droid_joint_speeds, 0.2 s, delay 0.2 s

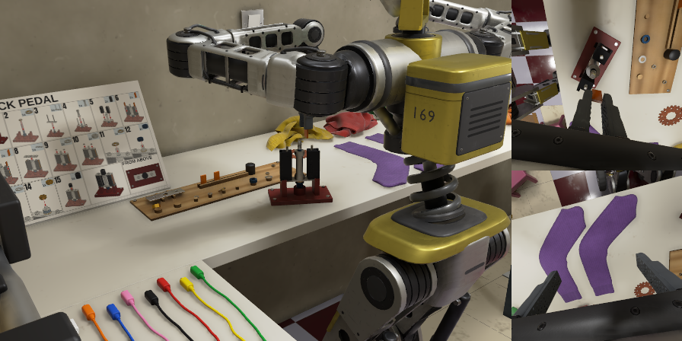R joints 100 78 -78 132 -74 105 -124, 299 -291 1053, 0 0 -100, 0 100 0, 110. L joints 96 23 -86 120 98 -93 -8, 311 31 1007, 0 0 -100, 96 -27 0, 15. Torso joints 411. Base. Camera -619 805 1347, 78 -52 -36, -57 -82 -3

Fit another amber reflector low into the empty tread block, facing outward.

[0.00, 0.00, 0.00, 0.00, 0.00, 0.00, 0.00, 0.00, -0.08, -0.06, -0.06, 0.06, -0.10, 0.05, -0.11, 0.90, 0.000, 0.000, 0.000, 0.00]
